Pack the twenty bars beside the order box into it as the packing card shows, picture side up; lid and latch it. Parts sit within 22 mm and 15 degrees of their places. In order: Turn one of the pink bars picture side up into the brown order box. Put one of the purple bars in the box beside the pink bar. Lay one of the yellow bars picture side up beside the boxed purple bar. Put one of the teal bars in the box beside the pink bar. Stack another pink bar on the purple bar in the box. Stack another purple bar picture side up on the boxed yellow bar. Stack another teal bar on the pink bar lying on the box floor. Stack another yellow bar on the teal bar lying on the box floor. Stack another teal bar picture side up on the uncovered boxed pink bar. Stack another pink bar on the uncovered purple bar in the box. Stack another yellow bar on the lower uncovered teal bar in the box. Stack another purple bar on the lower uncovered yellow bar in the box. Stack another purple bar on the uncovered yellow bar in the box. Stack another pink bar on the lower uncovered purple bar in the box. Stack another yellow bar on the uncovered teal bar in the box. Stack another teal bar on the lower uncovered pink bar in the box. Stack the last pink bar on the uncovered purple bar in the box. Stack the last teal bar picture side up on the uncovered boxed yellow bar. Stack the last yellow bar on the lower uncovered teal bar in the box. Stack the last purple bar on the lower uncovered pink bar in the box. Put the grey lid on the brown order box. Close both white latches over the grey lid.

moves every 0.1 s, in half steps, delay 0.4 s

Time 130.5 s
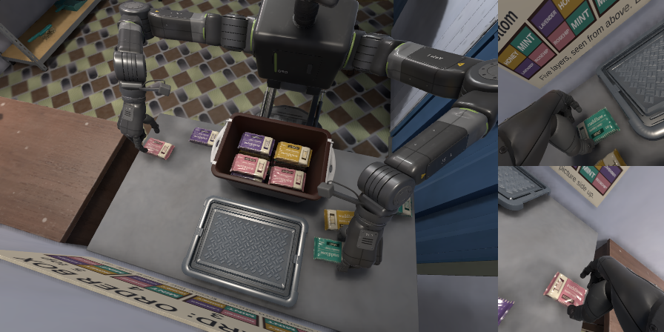C565 R415647350502600505463505407039t515510625i515583625m506543574r490541566l479539559e403612446 L551647265500600500520500598038t515490625i515417626m507456574r490460566l479461560e620588336

L501528503t500505500i500495500
L501540503
L501540503
L501536503
L504530501
L502516501
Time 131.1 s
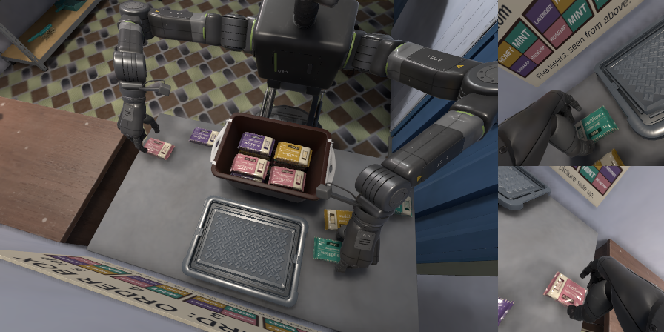C565 R415647350502600505463505407039t515510625i515583625m506543574r490541566l479539559e403612446 L551651265500600500520500598043t515493625i515413626m507456574r490460566l479461560e620589336

hold
hold
hold
L502500501t500498500i500502500
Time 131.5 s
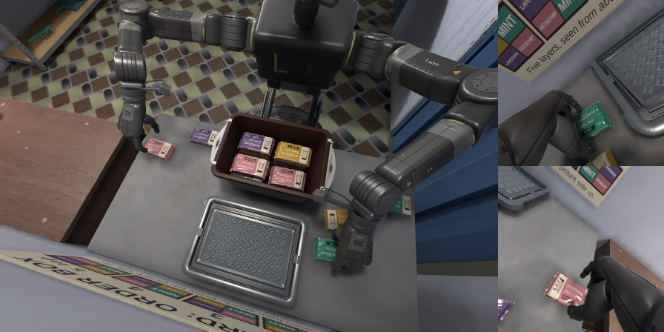C565 R415647350502600505463505407039t515510625i515583625m506543574r490541566l479539559e403612446 L551658266500600500520500598045t515494625i515412626m507456574r490460566l479461560e620592334

Lt500493500i500507500
L502502501t500489500i500511500
Lt500490500i500511500
L503500503t501500500i501501500
L503496503t501491499i501510499m500500498r500500498l500499498
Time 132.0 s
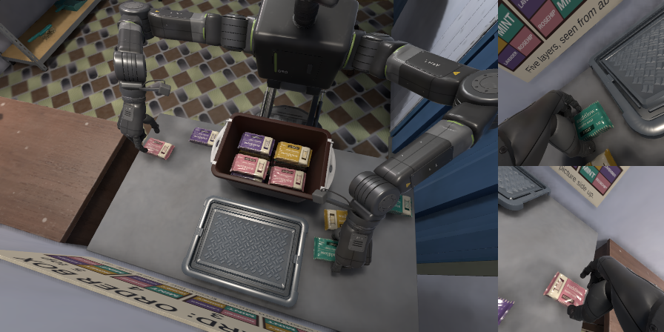C565 R415647350502600505463505407039t515510625i515583625m506543574r490541566l479539559e403612446 L550659265500600500520500598044t515493625i515413626m507456574r490460566l479461560e619593334

L503474503t501480497i502520497m500500497r500500497l501500497e496484505
L502442501t501476496i502524495m500500497r500500497l501499497
L499406502t501473495i503528494m500500497r500500497l501499497
L498386506m500500497r500500497
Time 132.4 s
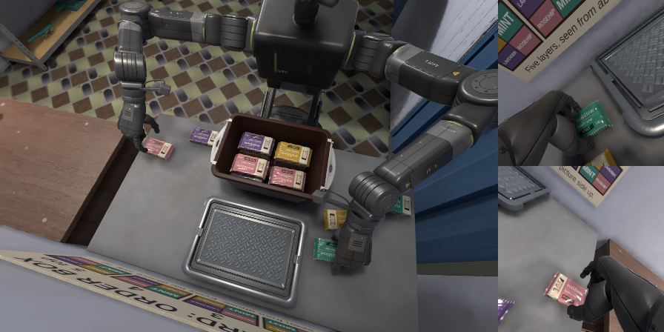C565 R415647350502600505463505407039t515510625i515583625m506543574r490541566l479539559e403612446 L550659266500600500520500598036t515489625i515419626m507456574r490460566l479461560e619593334

L493380517m500500497r500500497l500500498e492456518
L483388532500502500500m500500497r500500497l500500498e490454520
L470406555500504500500e489454522
L459428577500506500500m500500497r500499497l500499498e489458522
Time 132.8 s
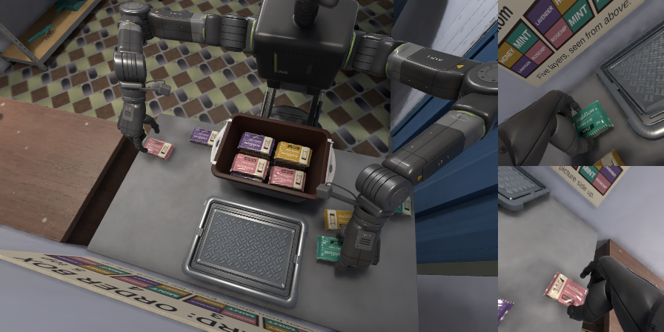C565 R415647350502600505463505407039t515510625i515583625m506543574r490541566l479539559e403612446 L550646266500600500520500598034t515487625i515420625m507456570r490460562l479460556e620589336

L448448591500506500500e487460521
L446462598500504500500e484464518
L444474602500504500500m500499498r500499499l500499499e480466517
L443480601500506500500e476476509
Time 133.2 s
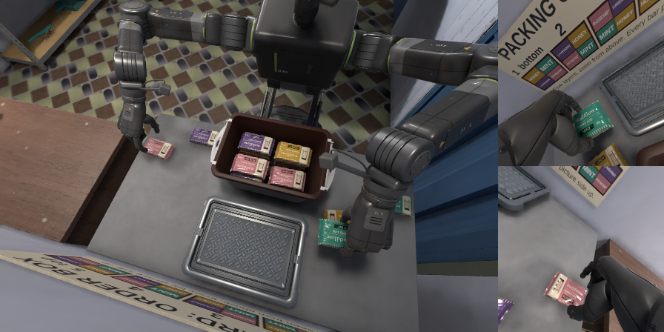C565 R415647350502600505463505407039t515510625i515583625m506543574r490541566l479539559e403612446 L546626274500600500522500598034t515487625i515420625m507456566r490460559l479460553e619580340

L442486603503506499500e472486502
L445492600t503473494r499499499
L457502583502502501500
L468504561
